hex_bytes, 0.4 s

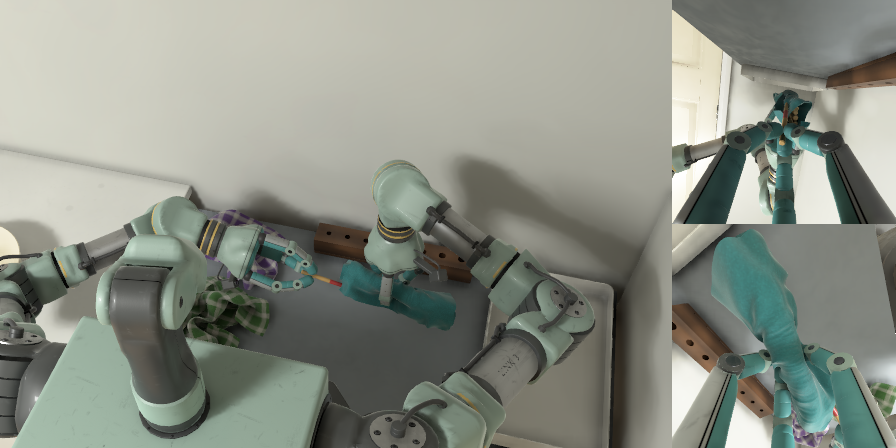R 96 1093 793, -1 100 -1, -96 -1 -27, 10, tips 0 -11 145, 15 10 146, -9 2 144. L -44 1069 805, 94 27 -22, 1 62 79, 2, tips 0 8 147, 9 -5 148, -8 -4 147. Camera 1205, 0 76 65, 100 0 0

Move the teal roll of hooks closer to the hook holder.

800800800800800800FFF8008008008008008008008008008027FC786800800800FFF800800800800800800800800800
